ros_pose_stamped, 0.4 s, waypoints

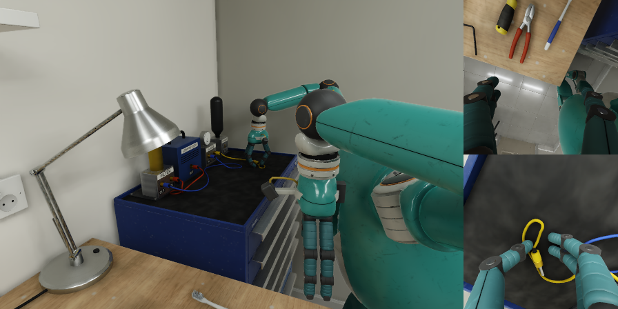R 357 -445 17, 2 -3 -100, 89 46 0, 24, tips 0 -21 146, 12 20 146, -12 20 147. L 236 301 114, 0 0 -100, 0 -100 0, 126, tips 0 75 145, 12 -74 147, -12 -74 147. Base. Camera 309 720 418, 13 -95 -30, -99 -13 -2
right_pose: {position: {x: 0.3572, y: -0.4452, z: 0.0171}, orientation: {x: 0.519, y: 0.854, z: -0.010, w: 0.017}}
right_gripper: {position: 0.0238}
right_thumb: {thumb_x: 0.0000, thumb_y: -0.0212, thumb_z: 0.1457}
right_index: {index_x: 0.0115, index_y: 0.0197, index_z: 0.1464}
right_middle: {middle_x: -0.0115, middle_y: 0.0197, middle_z: 0.1465}
left_pose: {position: {x: 0.2363, y: 0.3008, z: 0.1136}, orientation: {x: 1.000, y: 0.000, z: 0.000, w: 0.000}}
left_gripper: {position: 0.1261}
left_thumb: {thumb_x: 0.0000, thumb_y: 0.0751, thumb_z: 0.1454}
left_index: {index_x: 0.0115, index_y: -0.0740, index_z: 0.1466}
left_middle: {middle_x: -0.0115, middle_y: -0.0740, middle_z: 0.1466}
base: {forward: 0.0000, left: 0.0000, turn_left: 0.000}

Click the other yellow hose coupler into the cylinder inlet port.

right_pose: {position: {x: 0.3587, y: -0.4495, z: 0.0279}, orientation: {x: 0.508, y: 0.861, z: -0.016, w: 0.014}}
right_gripper: {position: 0.0279}
right_thumb: {thumb_x: 0.0000, thumb_y: -0.0232, thumb_z: 0.1447}
right_index: {index_x: 0.0115, index_y: 0.0227, index_z: 0.1464}
right_middle: {middle_x: -0.0115, middle_y: 0.0209, middle_z: 0.1465}
left_pose: {position: {x: 0.2363, y: 0.3007, z: 0.1135}, orientation: {x: 1.000, y: 0.000, z: 0.000, w: 0.000}}
